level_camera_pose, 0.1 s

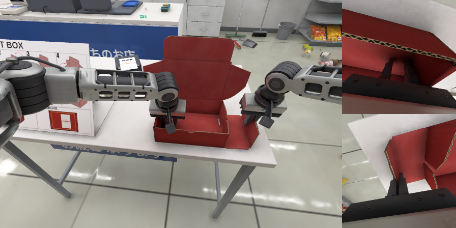R 268 421 385, 0 98 21, -99 -2 11, 3. L -6 450 412, 4 95 30, -99 0 11, 30. Base. Head 8 45. Camera 1267, 0 71 71, 100 0 0
R567605346500598521401498511003 L499613353504595530401500511030 B500500500 E500500

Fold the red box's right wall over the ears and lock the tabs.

R568606347502598521401500511001 L498616353504596529401500511029 E499500
